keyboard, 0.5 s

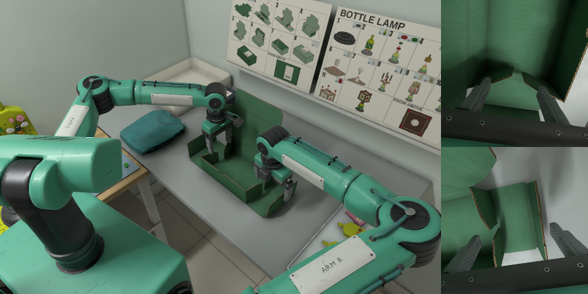R 124 759 640, 5 99 11, 66 5 -75, 110. L -43 754 837, 1 100 0, -75 1 -67, 74. Base. Camera 837, -4 67 74, 100 5 0

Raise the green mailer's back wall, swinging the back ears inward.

R> d1 f16 w2 L> z2
